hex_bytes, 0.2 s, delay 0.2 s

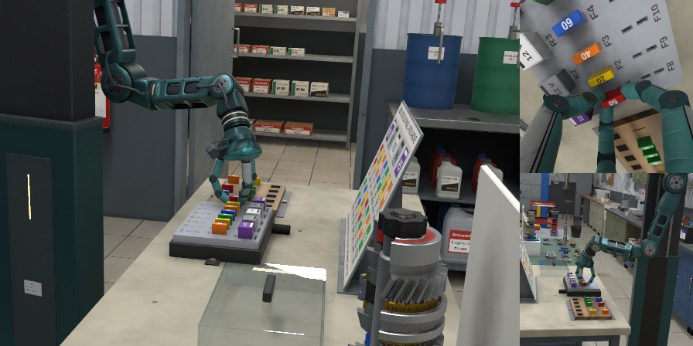R -25 411 1388, 6 100 -2, -40 4 91, 17, tips 0 -11 151, 25 14 151, -9 5 152. Base. Camera 480, 1 25 97, 100 -5 0

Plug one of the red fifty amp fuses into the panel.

80A80182C82B7E27FFFCC80080080080680980C800800800800800800
